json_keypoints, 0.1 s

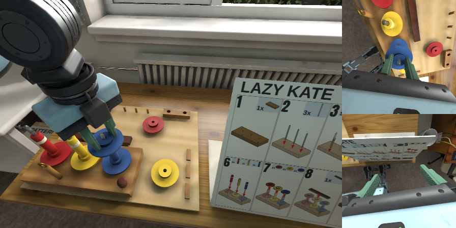R 320 -418 342, 0 0 -100, 0 -100 0, 110. L 424 130 153, 0 0 -100, 78 -63 0, 31. Base. Head -3 46. Camera 241 -4 409, 69 -3 -72, -5 -100 0
{"right": {"points": [319.4, -417.7, 462.3, 319.5, -352.7, 342.3, 319.6, -482.7, 342.3]}, "left": {"points": [423.9, 129.7, 273.2, 443.9, 113.3, 153.2, 404.0, 145.8, 153.2]}, "base": [0.0, 0.0, 0.000], "head": [-0.049, 0.807]}

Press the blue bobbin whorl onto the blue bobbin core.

{"right": {"points": [320.0, -417.7, 462.4, 320.0, -352.7, 342.4, 320.1, -482.7, 342.4]}, "left": {"points": [424.2, 129.6, 273.2, 439.9, 116.5, 153.2, 408.1, 142.5, 153.2]}, "base": [0.0, 0.1, 0.000]}
